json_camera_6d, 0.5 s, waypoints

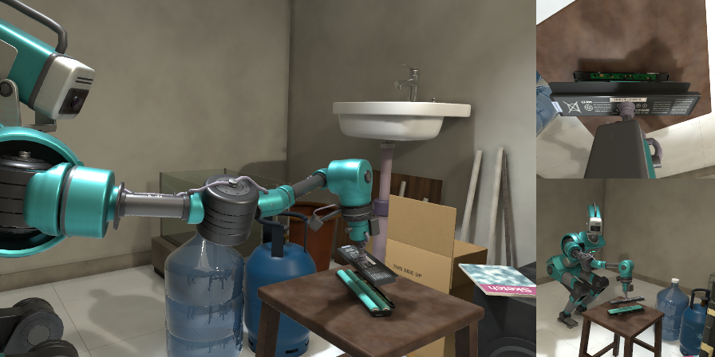R 197 175 909, 15 97 18, 42 10 -90, 0. Camera 836, 2 -99 -15
{"arm": {"position": [0.197, 0.175, 0.909], "rotation": [0.894, -0.212, 0.394, 0.422, 0.103, -0.901], "gripper": 0.000}}

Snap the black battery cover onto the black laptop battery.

{"arm": {"position": [0.196, 0.175, 0.909], "rotation": [0.894, -0.211, 0.396, 0.423, 0.105, -0.900], "gripper": 0.000}}
